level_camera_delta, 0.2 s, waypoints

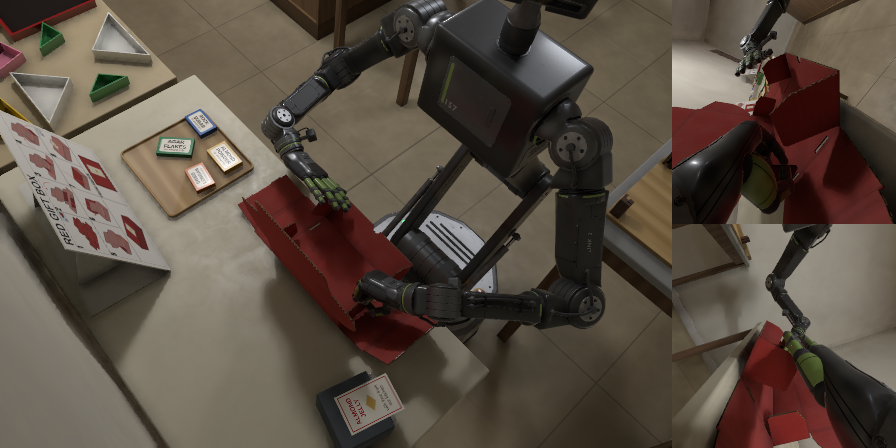R 1 1113 714, -1 67 -74, 75 -48 -45, 29, tips 56 104 74, 26 143 97, 4 153 102, -18 145 97, -40 123 85. L 115 1139 490, -45 88 -15, 58 16 -80, 0, tips 18 -36 106, 19 -50 109, 7 -46 61, -10 -43 56, -22 -42 51. Base. Camera 1171, 4 85 52, 100 -5 0

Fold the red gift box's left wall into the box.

R496507496500500500500t500500500i500500500m500500500r500499501l500500500 L500508499502500498500t507480489i505518483m500502502r500500500l500500500 B500500500
